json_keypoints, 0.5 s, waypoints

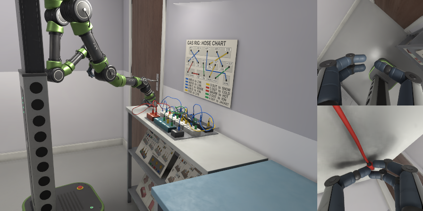R 684 11 866, 39 50 -77, -43 84 33, 0, tips 0 -7 127, 12 13 131, -12 3 128. L 359 342 1057, 11 33 -94, 48 -84 -24, 16, tips 0 17 130, 12 -16 131, -12 -16 130. Base. Camera -287 -1556 1334, 54 81 -24, 84 -55 3
{"right": {"points": [637.5, -49.8, 958.6, 688.2, 2.2, 862.5, 679.5, 19.0, 869.1], "thumb": [0.0, -7.2, 127.1], "index": [11.5, 13.0, 131.1], "middle": [-11.5, 3.0, 127.5]}, "left": {"points": [346.3, 302.3, 1170.0, 367.6, 326.6, 1053.0, 350.2, 356.9, 1061.7], "thumb": [0.0, 17.1, 129.8], "index": [11.5, -16.0, 130.7], "middle": [-11.5, -16.1, 130.5]}, "base": [0.0, 0.0, 0.000]}

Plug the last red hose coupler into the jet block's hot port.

{"right": {"points": [637.1, -50.2, 971.3, 687.8, 1.8, 875.3, 679.2, 18.6, 881.9], "thumb": [0.0, -7.1, 127.9], "index": [11.5, 6.0, 127.1], "middle": [-11.5, 4.9, 128.3]}, "left": {"points": [345.1, 303.0, 1170.4, 366.7, 326.5, 1053.4, 349.2, 357.0, 1061.9], "thumb": [0.0, 17.6, 130.0], "index": [11.5, -15.5, 131.1], "middle": [-11.5, -15.3, 130.9]}, "base": [0.0, 0.1, 0.000]}
